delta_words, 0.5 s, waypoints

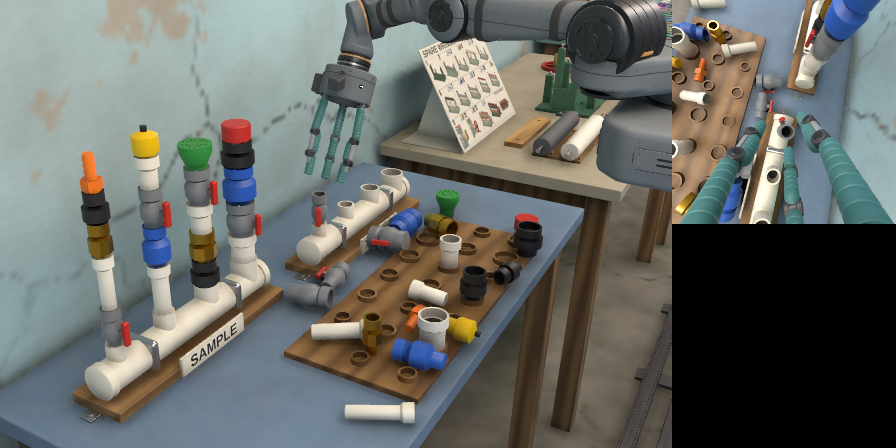R -18 542 1370, -25 90 -36, -85 -39 -37, 56. Base. Camera 1504, 0 43 90, 100 0 0

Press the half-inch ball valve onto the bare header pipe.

R left 11 up 2 away 1 tipaway 16 cw 1 tipright 12 B500500500
